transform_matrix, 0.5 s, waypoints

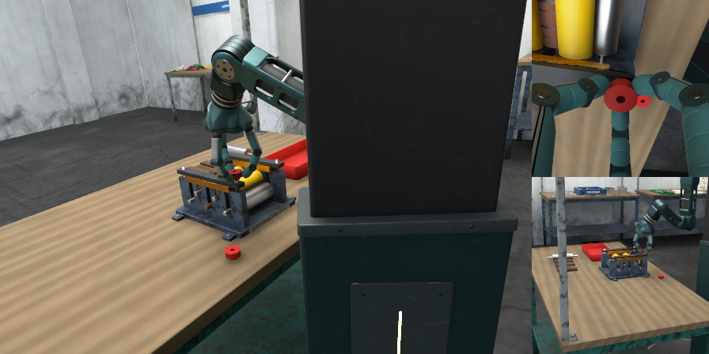R 181 262 140, 0 -1 -100, -82 -57 0, 26, tips 0 -21 152, 19 11 151, -18 11 152. Base. Camera -551 96 411, 92 13 -36, 10 -99 -9
matrix: 0.572 -0.820 0.003 0.181 -0.820 -0.572 -0.005 0.262 0.006 0.000 -1.000 0.140; gripper: 0.026; thumb: 0.000 -0.021 0.152; index: 0.019 0.011 0.151; middle: -0.018 0.011 0.152
base: 0.000 0.000 0.000

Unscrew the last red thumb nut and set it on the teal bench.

matrix: 0.815 -0.580 0.002 0.162 -0.580 -0.815 0.001 0.266 0.002 -0.002 -1.000 0.157; gripper: 0.011; thumb: 0.000 -0.011 0.147; index: 0.006 0.004 0.145; middle: -0.005 0.003 0.146
